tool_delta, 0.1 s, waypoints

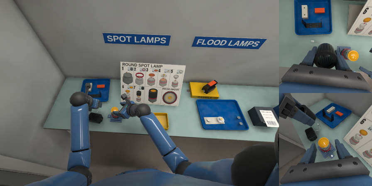R -126 749 401, -64 65 41, 53 0 85, 62. L -272 737 424, 1 91 42, 98 7 -17, 58. Base. Camera 887, 0 82 57, 100 0 0

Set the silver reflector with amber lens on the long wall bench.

R515490518502501499500 L495425499505534486490 B500500500
